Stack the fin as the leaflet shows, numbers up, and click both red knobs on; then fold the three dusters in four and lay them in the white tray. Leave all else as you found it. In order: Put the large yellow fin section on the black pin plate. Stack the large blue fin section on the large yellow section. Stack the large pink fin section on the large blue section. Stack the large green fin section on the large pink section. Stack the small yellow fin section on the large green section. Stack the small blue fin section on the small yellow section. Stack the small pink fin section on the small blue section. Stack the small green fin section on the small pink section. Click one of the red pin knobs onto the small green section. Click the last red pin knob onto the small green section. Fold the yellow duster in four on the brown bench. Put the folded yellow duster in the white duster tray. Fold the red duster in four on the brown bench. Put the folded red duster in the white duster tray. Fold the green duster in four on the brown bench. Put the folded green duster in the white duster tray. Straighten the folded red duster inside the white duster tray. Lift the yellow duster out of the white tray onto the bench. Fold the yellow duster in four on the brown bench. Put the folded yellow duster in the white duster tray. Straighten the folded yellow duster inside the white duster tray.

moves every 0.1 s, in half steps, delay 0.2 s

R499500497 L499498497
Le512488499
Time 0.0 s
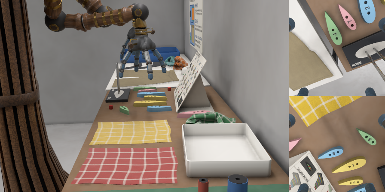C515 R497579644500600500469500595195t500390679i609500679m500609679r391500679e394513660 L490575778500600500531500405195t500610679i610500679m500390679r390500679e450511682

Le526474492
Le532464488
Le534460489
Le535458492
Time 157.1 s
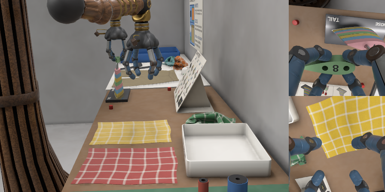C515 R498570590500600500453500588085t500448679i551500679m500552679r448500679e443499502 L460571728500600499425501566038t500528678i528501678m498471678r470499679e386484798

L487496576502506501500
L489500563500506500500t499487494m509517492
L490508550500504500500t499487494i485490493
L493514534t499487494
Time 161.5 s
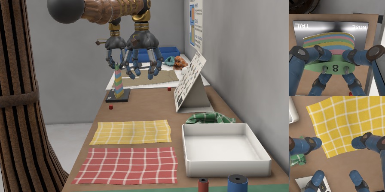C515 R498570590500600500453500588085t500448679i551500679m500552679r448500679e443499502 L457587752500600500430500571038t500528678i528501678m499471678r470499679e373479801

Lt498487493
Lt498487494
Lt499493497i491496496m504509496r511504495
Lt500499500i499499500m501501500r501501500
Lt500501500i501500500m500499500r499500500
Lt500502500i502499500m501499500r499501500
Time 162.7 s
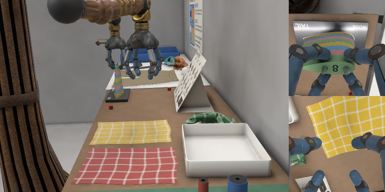C515 R498570590500600500453500588085t500448679i551500679m500552679r448500679e443499502 L457587752500600500430500571047t500533679i533501678m499466678r466499679e373479801

hold
hold
L498494499t500496500i496500501m500504501r504500500
L498488499t500497499i496500499m500504499r505500498
L498476499t500498500i499500500m500501500r502500500
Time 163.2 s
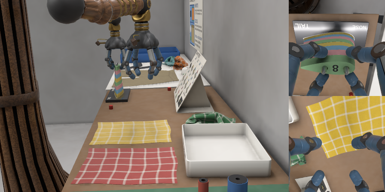C515 R498570590500600500453500588085t500448679i551500679m500552679r448500679e443499502 L457587752500600500430500571055t500537679i538500678m500462678r462500679e373479801

L496466498t500498499i497500499m500503499r503500499
L496456498t500494498i492500497m500508497r508500497
L497452492t500499500i499500500m500501500r501500500
L497456479t500496499i495500498m500505498r506500498
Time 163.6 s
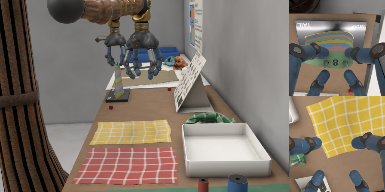C515 R498570590500600500453500588085t500448679i551500679m500552679r448500679e443499502 L457581752500600500430500571048t500534678i534500678m500466678r466500678e372477802

L494468460t500503501i504500502m500496502r496500502
L494486438500498500500t500502501
L491500423
L489506418500498500500t500501501
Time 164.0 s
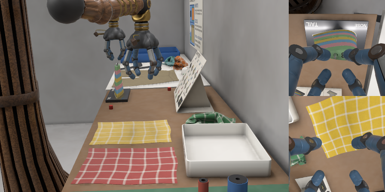C515 R498570590500600500453500588085t500448679i551500679m500552679r448500679e443499502 L456573746500600500429500571043t500532678i531500677m500469677r469500678e373474804

L490506416500496500500
L489506418
L489506418500498500500
L489508418500498500500
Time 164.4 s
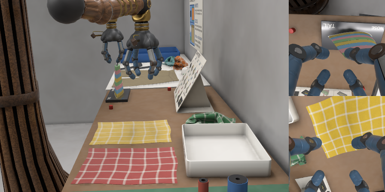C515 R498570590500600500453500588085t500448679i551500679m500552679r448500679e443499502 L454574728500600500428500569048t500534679i534500679m500466679r466500679e380483799

L489510420500498500500
L491520425500498500500
L492532432500498500500
L493546439
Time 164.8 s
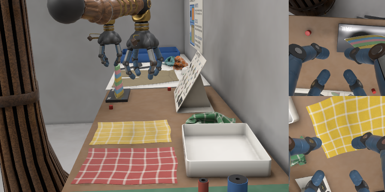C515 R498570590500600500453500588085t500448679i551500679m500552679r448500679e443499502 L452577709500600500427500568048t500534679i534500679m500466679r466500679e388493792

L495556445
L495560449
L495560449
L495562449
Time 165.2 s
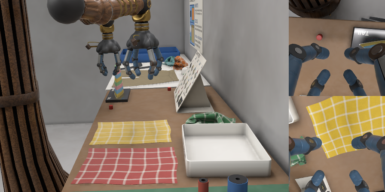C515 R499570590500600500453500588085t500448679i551500679m500552679r448500679e443499502 L451588696500600501426500567048t500534679i534500679m500466679r466500679e395503783

L494562451
L494566460
L496570470
L498572481
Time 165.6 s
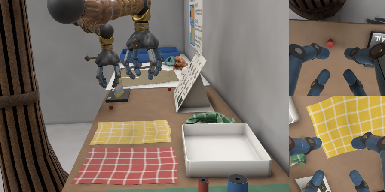C515 R499570590500600500453500588085t500448679i551500679m500552679r448500679e443499502 L451602685500600501426499567048t500534679i534500679m500466679r466500679e398512774

L498572490
L498566499
L499558502
L499546502
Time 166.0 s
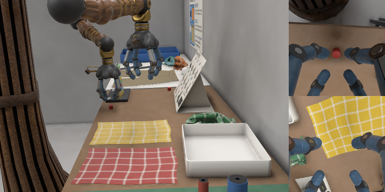C515 R499570590500600500453500588085t500448679i551500679m500552679r448500679e443499502 L451619681500600501426499567048t500534679i534500679m500466679r466500679e399518766

L497534501
L497522501
L497512501
L497504501
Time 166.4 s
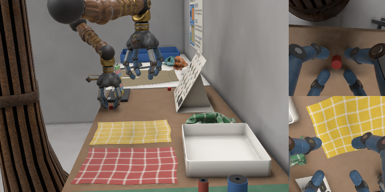C515 R499570590500600500453500588085t500448679i551500679m500552679r448500679e443499502 L451629681500600501426500567048t500534679i534500679m500466679r466500679e399520763

hold
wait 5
L498500504
hold
hold
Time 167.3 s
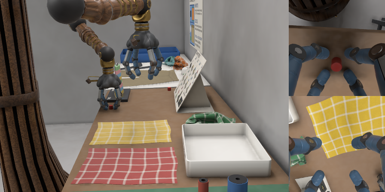C515 R499570590500600500453500588085t500448679i551500679m500552679r448500679e443499502 L451630681500600500426500567048t500534679i534500679m500466679r466500679e399520763

hold
Lt500495500i496500500m500504500r504500500
hold
Lt500495500i495500500m500505500r505500500
Lt500495500i495500500m500505500r505500500
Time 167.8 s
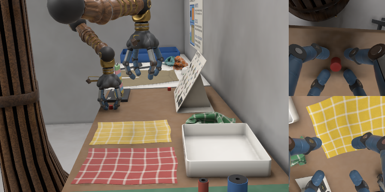C515 R499570590500600500453500588085t500448679i551500679m500552679r448500679e443499502 L451630681500600500426500567044t500531679i532500679m500468679r468500679e399520763

Lt500495500i495500500m500505500r505500500
Lt500495500i495500500m500505500r505500500
Lt500495500i495500500m500505500r505500500
Lt500495500i495500500m500505500r505500500
